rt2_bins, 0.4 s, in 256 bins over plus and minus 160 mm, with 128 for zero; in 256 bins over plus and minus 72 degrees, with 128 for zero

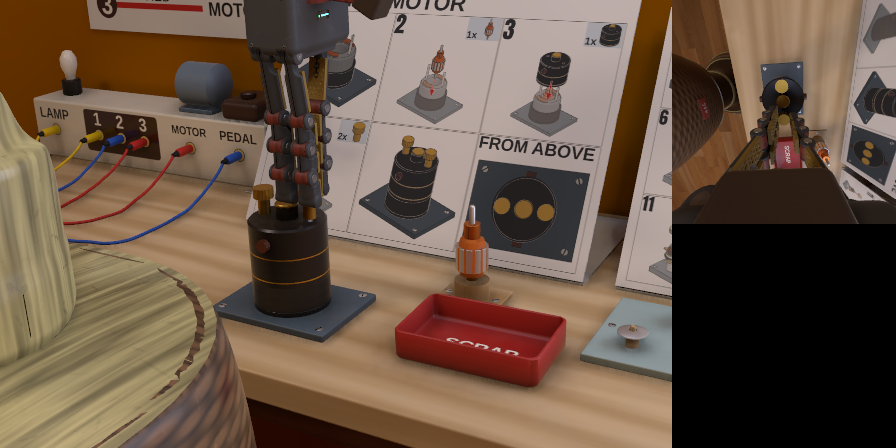R 435 14 137, 0 0 -100, 100 -2 0, 18. Camera -253 -459 411, 78 51 -36, 53 -85 -5

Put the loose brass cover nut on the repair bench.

0 128 128 130 128 128 217 229
